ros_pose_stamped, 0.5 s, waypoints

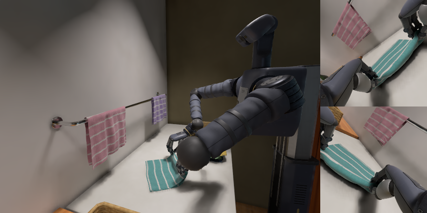R 455 -82 55, 30 12 -95, 86 40 32, 0, tips 15 40 123, 22 52 125, 4 51 124, -12 49 120, -28 49 109. L 382 101 54, 30 12 -95, -94 -15 -31, 0, tips 15 -39 124, 21 -53 126, 5 -51 126, -12 -48 120, -27 -49 109. Base. Camera 327 802 492, 21 -96 -18, -98 -21 -3
right_pose: {position: {x: 0.4554, y: -0.0819, z: 0.0545}, orientation: {x: 0.533, y: 0.831, z: 0.130, w: 0.094}}
right_gripper: {position: 0.0000}
right_thumb: {thumb_x: 0.0155, thumb_y: 0.0402, thumb_z: 0.1232}
right_index: {index_x: 0.0219, index_y: 0.0521, index_z: 0.1250}
right_middle: {middle_x: 0.0036, middle_y: 0.0513, middle_z: 0.1242}
right_ring: {ring_x: -0.0122, ring_y: 0.0487, ring_z: 0.1204}
right_little: {little_x: -0.0278, little_y: 0.0495, little_z: 0.1093}
left_pose: {position: {x: 0.3822, y: 0.1013, z: 0.0537}, orientation: {x: -0.754, y: 0.637, z: -0.076, w: 0.144}}
left_gripper: {position: 0.0000}
left_thumb: {thumb_x: 0.0149, thumb_y: -0.0393, thumb_z: 0.1240}
left_index: {index_x: 0.0209, index_y: -0.0529, index_z: 0.1263}
left_middle: {middle_x: 0.0045, middle_y: -0.0508, middle_z: 0.1259}
left_ring: {ring_x: -0.0122, ring_y: -0.0478, ring_z: 0.1202}
left_little: {little_x: -0.0271, little_y: -0.0492, little_z: 0.1087}
base: {forward: 0.0000, left: 0.0000, turn_left: 0.000}

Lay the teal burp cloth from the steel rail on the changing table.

right_pose: {position: {x: 0.4236, y: -0.0942, z: 0.0261}, orientation: {x: 0.532, y: 0.829, z: 0.139, w: 0.101}}
right_gripper: {position: 0.0001}
right_thumb: {thumb_x: 0.0174, thumb_y: 0.0545, thumb_z: 0.1177}
right_index: {index_x: 0.0205, index_y: 0.0431, index_z: 0.1213}
right_middle: {middle_x: 0.0041, middle_y: 0.0485, middle_z: 0.1229}
right_little: {little_x: -0.0277, little_y: 0.0499, little_z: 0.1093}
left_pose: {position: {x: 0.3512, y: 0.0895, z: 0.0255}, orientation: {x: -0.753, y: 0.635, z: -0.081, w: 0.149}}
left_gripper: {position: 0.0003}
left_thumb: {thumb_x: 0.0169, thumb_y: -0.0569, thumb_z: 0.1173}
left_index: {index_x: 0.0197, index_y: -0.0388, index_z: 0.1207}
left_middle: {middle_x: 0.0048, middle_y: -0.0448, middle_z: 0.1226}
left_ring: {ring_x: -0.0122, ring_y: -0.0479, ring_z: 0.1202}
left_little: {little_x: -0.0278, little_y: -0.0501, little_z: 0.1095}
